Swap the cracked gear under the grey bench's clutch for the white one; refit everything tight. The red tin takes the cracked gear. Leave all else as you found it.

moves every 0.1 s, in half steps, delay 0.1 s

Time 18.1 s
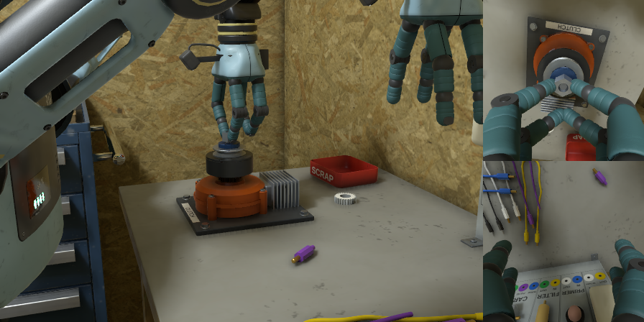C516 R552527398500600500490500599111t519434631i519566631m481566631r481434631e491489353 L500548465500600499458501591012t519514629i519486631m481496627r481505627e444498516

L500498488502550500500t500502500i500498500m500498500r500502500
L502498482500596500500t500504500i500496500m500496500r500504500
L500498476500632500500t500506500i500494500m500490501r500508501
L498498474500648500500t500507501i500494500m500488503r500510503e522506496
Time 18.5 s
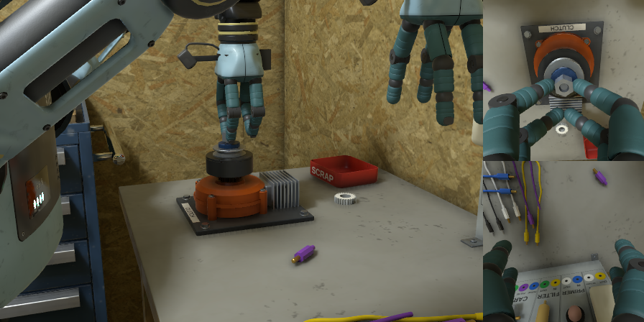C516 R552527397500600500490500599111t519434631i519566631m481566631r481434631e491489353 L500548463500600500487500599019t519518630i519483631m481493627r481509627e445498516

L492500474500654500500i500496500m500488503r500510503e518506496
L486500476500656500500t499501501m500491503r500508503e514508498
L480498480500658500500e512514502
L478498484500658500500r500503501e508516506
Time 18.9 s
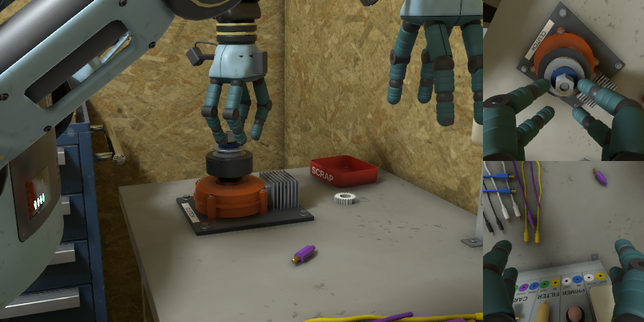C516 R552527397500600500490500599111t519434631i519566631m481566631r481434631e491489353 L499548459500600500566500575029t519523631i519478631m481481630r481519630e448500516

L476498488500656500500m500498500e506518508
L474500492500656500500e502520510
L474500498500656500500m500499500r500501500e498522512
L474500504500658500500e494524512
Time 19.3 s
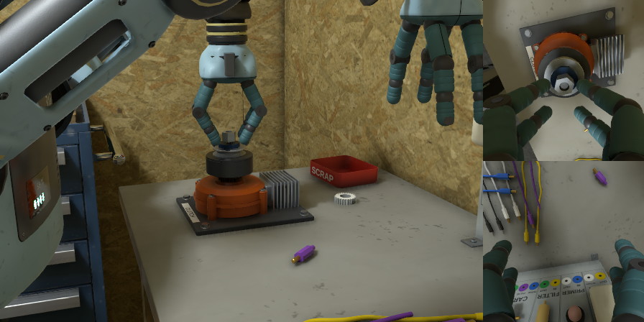C516 R552527397500600500490500599111t519434631i519566631m481566631r481434631e491489353 L496548458500600500600500498028t518522631i519478631m481478631r481521631e449502517

L476498508500658500500e492524514
L478498512500656500500e490526514
L482498516500656500500e488524514
L488500520500656500500e488526514
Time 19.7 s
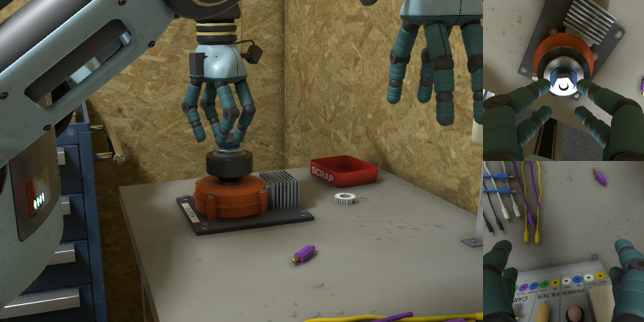C516 R552527397500600500490500599111t519434631i519566631m481566631r481434631e491489353 L492547459500600500562500422028t518522631i519478631m481478631r481522631e448506519

L492500522500658500500e490524512
L498498522500658500500e492522510
L502498522500656500500e496518506
L508498520500656500500
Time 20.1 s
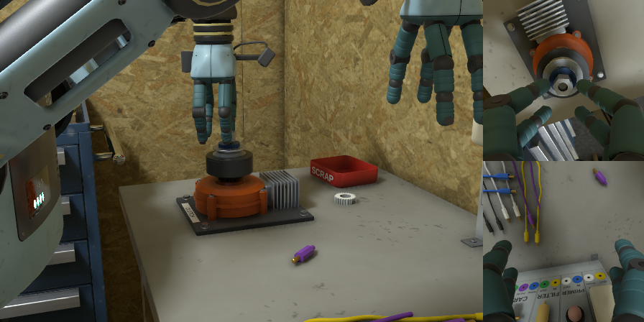C516 R552527397500600500490500599111t519434631i519566631m481566631r481434631e491489353 L491548463500600500480500402028t518522631i519478631m481478631r481522631e446510521

L512500518500656500500
L516500516500658500500
L520500510502658498500e512506498
L520498506500650498500e514504496
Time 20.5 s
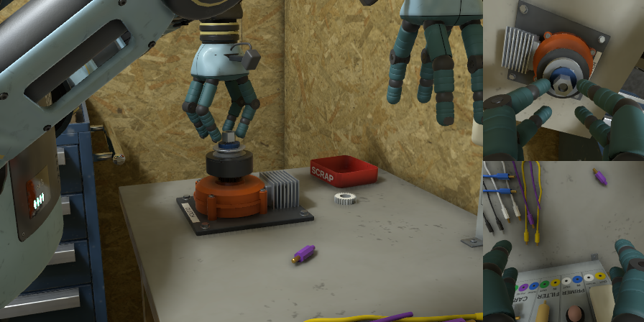C516 R552527397500600500490500599111t519434631i519566631m481566631r481434631e491489353 L494548466500600499412500452028t518522631i519478631m481478631r481522631e446513522

L516498502500608498500e512498494
L508498500500562500500
hold
hold
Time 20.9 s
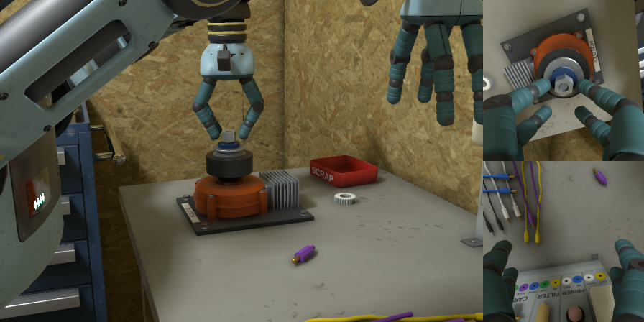C516 R552527397500600500490500599111t519434631i519566631m481566631r481434631e491489353 L496548467500600500400500508028t518522631i519478631m481478631r481522631e447514522

hold
hold
L500498496500506500500t500495500i500505500m500505500r500495500
L500498496500512500500
L500498498500512500500t500495500m500505500
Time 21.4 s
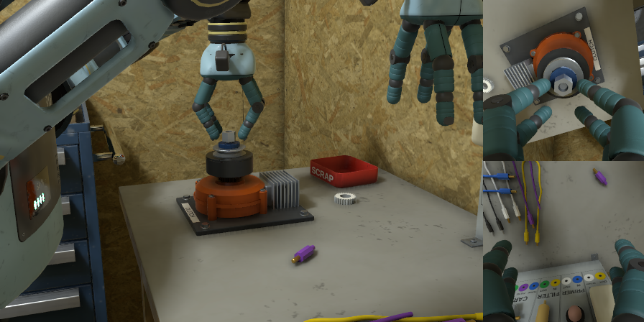C516 R552527397500600500490500599111t519434631i519566631m481566631r481434631e491489353 L496548467500600500400500510026t518521631i519478631m481479631r481521631e448514522

L498500498502500500500t500495500i500505500m500505500r500495500
L490500498502454500500i500505500m500505500r500495500
L482498496500406500500t500493497i500511496m500511496r500489496
L478498492500368500500t500477488i500533481m500532481r500468481
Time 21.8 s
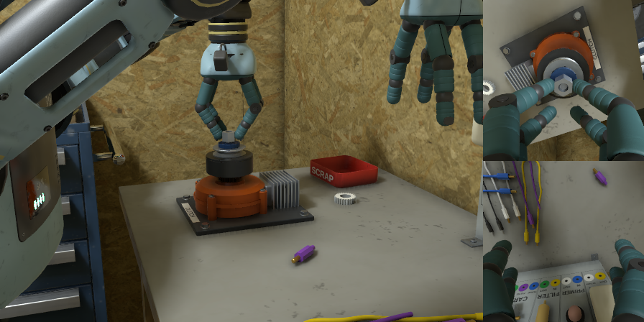C516 R552527397500600500490500599111t519434631i519566631m481566631r481434631e491489354 L496548467500600500400500509016t518516632i519483631m481485631r481515631e448514522

L476498488500350500500t501466477i500547461m500543462r500457462e488492502
L478498484500342500500t501469480i500544464m500534471r500466471e492486498
L482496480500340500500i500544466m500533473r500467473e494482496
L486496476500340500500t500470482e502482494
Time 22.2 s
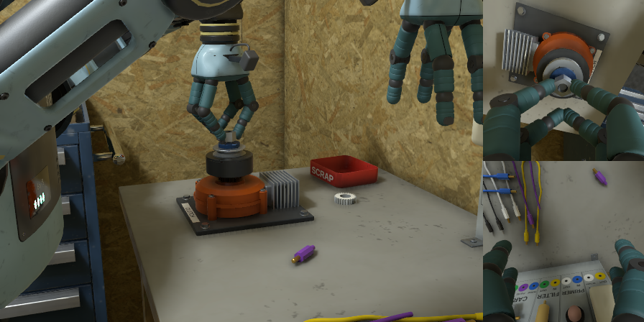C516 R552527398500600500490500599111t519434631i519566631m481566631r481434631e491489353 L493548466500600500422500437012t519513630i519485630m481495626r481505626e446513522

L490496474500340500500t499470481i500545464e506480492
L496496474500340500500m500533472r500467472e510478490
L500496474500340500500e512476488
L506496476500342500500e512474486
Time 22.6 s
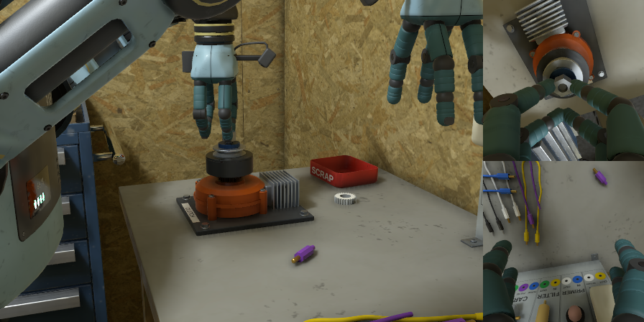C516 R552527397500600500490500599111t519434631i519566631m481566631r481434631e491489353 L491548462500600500499500400012t518513630i519485630m481495627r481505627e446510521

L510496476500342500500i500544465m500533473r500467473
L514496480500340498500
L518496484500340498500
L520496488500340500500e510474484
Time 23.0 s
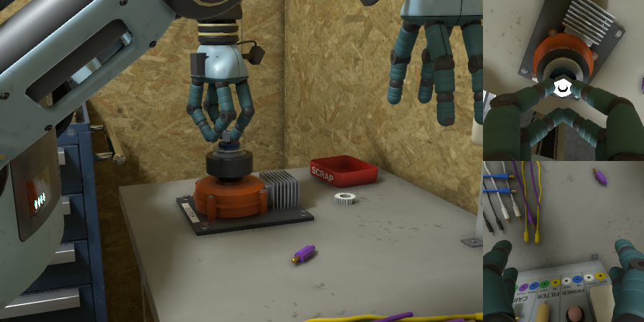C516 R552527398500600500490500599111t519434631i519566631m481566631r481434631e491489353 L493548459499600500577500436012t518513630i519485630m481495627r481505627e448506519

L520496494500340500500e506472484
L520496500500340500500t501470482m500532473r500468473e502474486
L520496504502340500500e500478490
L518496508502340500500e498482492
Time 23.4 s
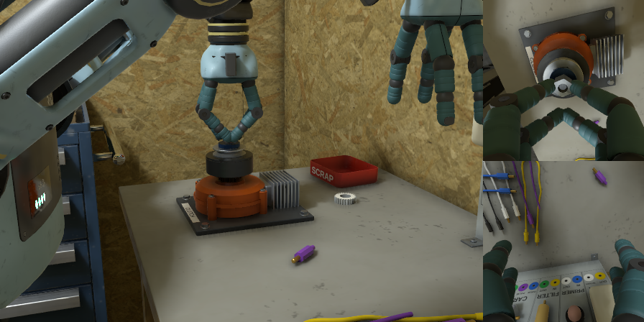C516 R552527398500600500490500599111t519434631i519566631m481566631r481434631e491489353 L497548458499600499598501519012t518513630i519485630m481495627r481505627e449502517

L514496514502340500500e494484494
L510496516502340500500t500471482i500543466m500532474r500468474e488484496
L506496520502340500500
L500496520500340500500
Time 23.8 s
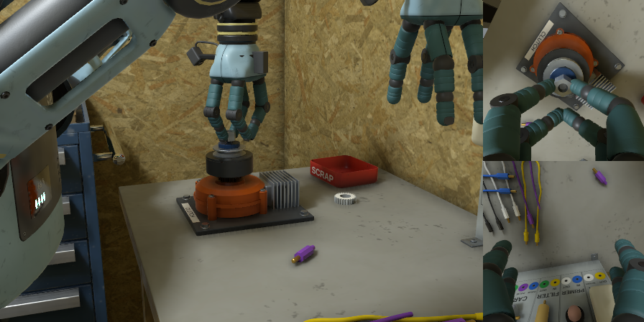C516 R552527398500600500490500599111t519434631i519566631m481566631r481434631e491489353 L500548460499600500548501588012t519513630i519485630m481495627r481505627e448499516

L496496520500350500500
L494496512500390500500
L496496506502438500500
hold
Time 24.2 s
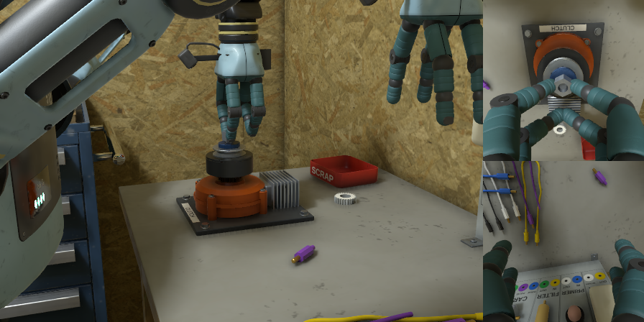C516 R552527398500600500490500599111t519434631i519566631m481566631r481434631e491489353 L500548464500600499468501595012t519513630i519485630m481495627r481505627e445499517

hold
L498496496500498500500
hold
hold
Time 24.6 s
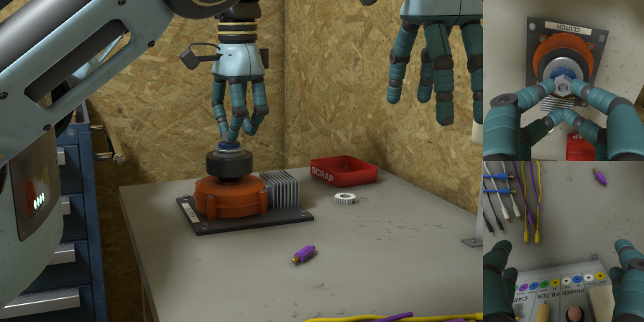C516 R552527398500600500490500599111t519434631i519566631m481566631r481434631e491489353 L500547465500600500458500591012t519513630i519485630m481495627r481505627e445499517

hold
Lt500484493i500526487m500518489r500482489
L500496494500510500500t500499500i500499500m500501500r500501500
L502498488500550500500t500502500i500498500m500498500r500502500e508494494
L502498482500596500500t500504500i500496500m500496500r500504500
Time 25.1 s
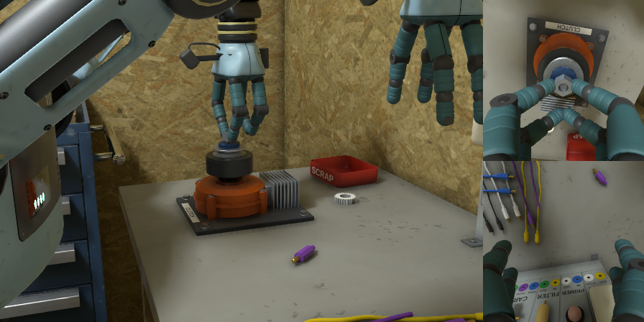C516 R552527398500600500490500599111t519434631i519566631m481566631r481434631e491489353 L500547464500600500460500592015t519515631i519484631m481494627r481506627e445499517

L500498476500632500500t500505500i500494500m500491501r500508501
L498498474500650500500t500506500i500494500m500489502r500511502
L492500474500656500500t500506500i500496500m500489503r500511503e520510498
L486500476500656500500t500502500m500492502e516510500
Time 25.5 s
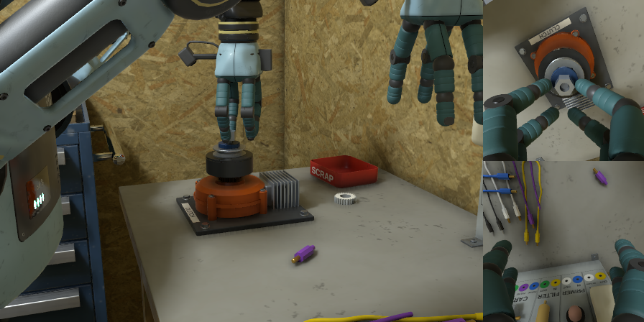C516 R552527397500600500490500599111t519434631i519566631m481566631r481434631e491489353 L500547461500600500528500596026t519521631i519479631m481486629r481515628e447499516

L482498480500656500500m500494502r500505502e510510502
L478498484500656500500r500503501e508514504
L476498488500656500500e504518508
L474500492500658500500e500520510
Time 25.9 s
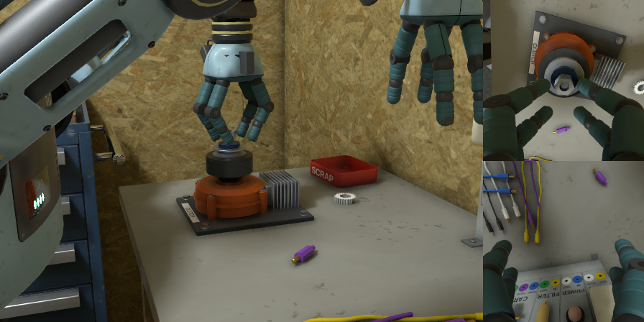C516 R552527397500600500490500599111t519434631i519566631m481566631r481434631e491489353 L498547458500600500592500540029t519523631i519478631m481479631r481521631e449501516

L474500498500658500500r500501500e498522512
L474498504500656500500e494524514
L476498508500656500500e492524514
L478498512500656500500e490526514
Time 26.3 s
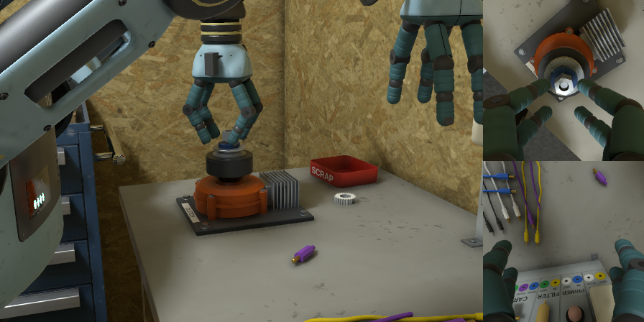C516 R552527397500600500490500599111t519434631i519566631m481566631r481434631e491489353 L494547458500600500590500456029t519522631i519478631m481478631r481522631e449504518

L482500516500658500500e490528514
L488500520500656500500e488526514
L492500522500656500500e490524512
L498498522500656500500e492520510
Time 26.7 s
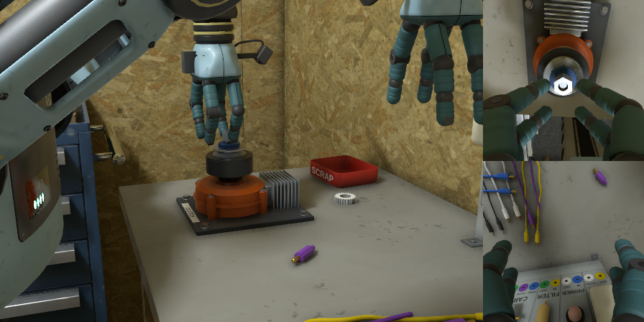C516 R552527397500600500490500599111t519434631i519566631m481566631r481434631e491489354 L491547461500600500524500403029t519522631i519478631m481478631r481522631e447509520

L502498522500658500500e496518506
L508498520502658500500
L512498518502658500500
L516500516500656500500
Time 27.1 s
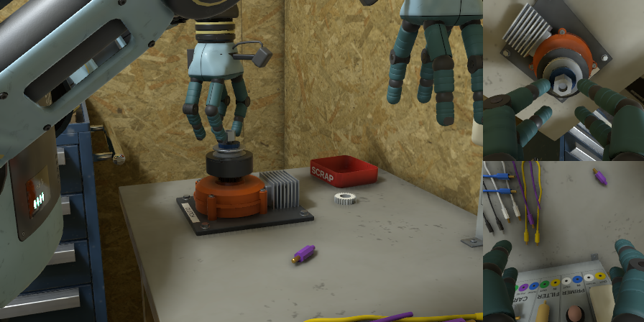C516 R552527397500600500490500599111t519434631i519566631m481566631r481434631e491489353 L492547465500600500441500419029t519522631i519478631m481478631r481522631e446512522

L520500510500656500500e512508498
L520500506500648500500e514504496
L514498502500610500500e512500496
L508498500
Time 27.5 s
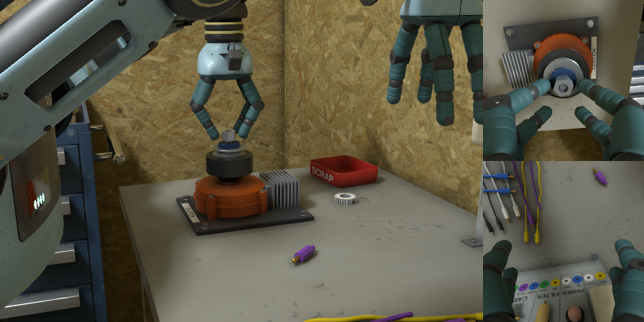C516 R552527398500600500490500599111t519434631i519566631m481566631r481434631e491489353 L496547467500600500400500491029t519522631i519478631m481478631r481522631e447514522

hold
hold
hold
hold
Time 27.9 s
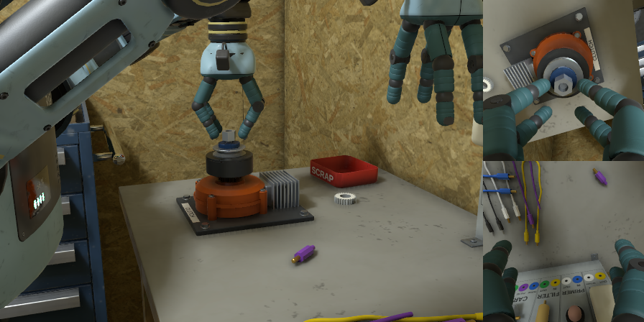C516 R552527397500600500490500599111t519434631i519566631m481566631r481434631e491489353 L496547467500600500400500509029t519522631i519478631m481478631r481522631e448514522

L498498496500506498500t500491500i500509500m500505500r500496500
L500498496500508498500
L500498498500508500500t500496500i500504500
L498498498502496500500t500499500i500501500m500505500r500496500
L490498498502454500500t500501500i500499500m500504500r500496500
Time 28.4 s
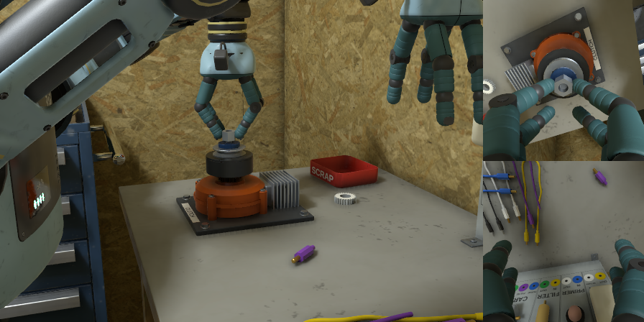C516 R552527397500600500490500599111t519434631i519566631m481566631r481434631e491489353 L496547467500600500401500512016t519516631i519483631m481482631r481519631e448514522

L482498496500406500500r500496500
L478498492500368500500t500493497i500511496m500510496r500490496e488494502
L476498488500350500500t500476488i500535480m500532480r500468481e488488500
L478500484500344500500t500464476i500549458m500545459r500455461
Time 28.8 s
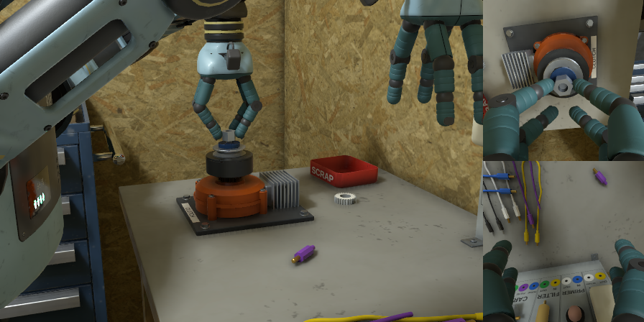C516 R552527397500600500490500599111t519434631i519566631m481566631r481434631e491489353 L495547467500600500404500473018t519517631i519483631m481487630r481514630e447514522

L480498478500342500500t500462472i500551450m500541457r500459458
L486498476500342500500i500550449
L490496474500342500500t499464474m500539459e506480492
L496496472500342500500e508474490
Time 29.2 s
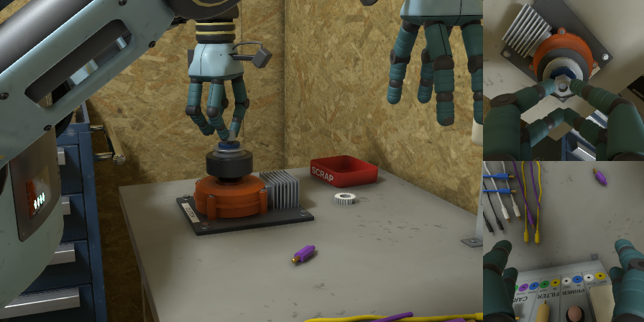C516 R552527398500600500490500599111t519434631i519566631m481566631r481434631e491489353 L492547464500600500458500409012t519513629i519485630m481496626r481505626e446512522

L502498472500340500500e510472488
L506498474500340500500e512472486
L510498476500340500500e512474486
L514496480500342498500e512476486
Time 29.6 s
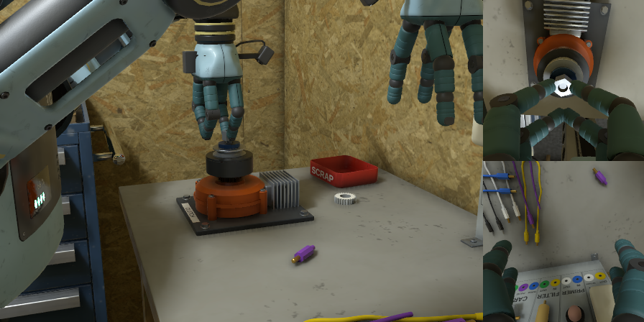C516 R552527398500600500490500599111t519434631i519566631m481566631r481434631e491489353 L492547460500600500543501410012t518513629i519485630m481496626r481505626e447508520

L518498484500342498500e512476486
L520498490500342498500e508476486
L522498494500342500500e506478488
L522496500500342500500e504480488
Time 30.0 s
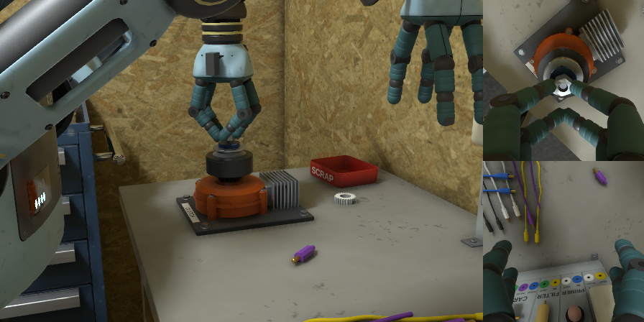C516 R552527398500600500490500599111t519434631i519566631m481566631r481434631e491489353 L495547458500600500597500476011t518513629i519486630m481496626r481505626e449504518

L520496504500342500500e500482490
L518496510500340498500e496484492
L514498514502340498500e492484494
L510498516502340500500e488486498
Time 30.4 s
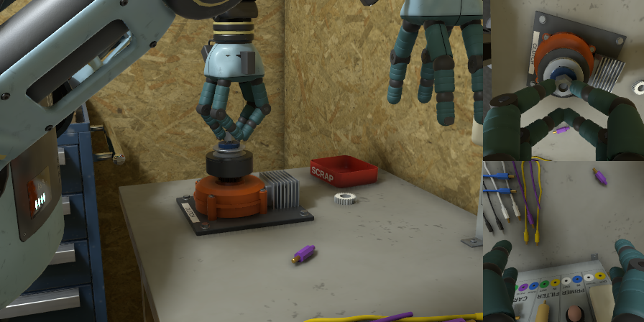C516 R552527398500600500490500599111t519434631i519566631m481566631r481434631e491489353 L499547459499600500581501559011t518513629i519486630m481496626r481505626e449501516

L506498520500342500500e486488498
L500498520500342500500
L496498520500348500500
L494498514502390500500
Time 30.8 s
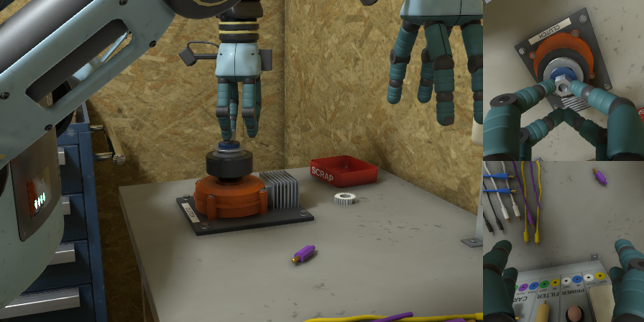C516 R552527398500600500490500599111t519434631i519566631m481566631r481434631e491489353 L501547462500600499506501600011t518513629i519486630m481496626r481505626e446499516

L496498506502436500500
hold
hold
hold
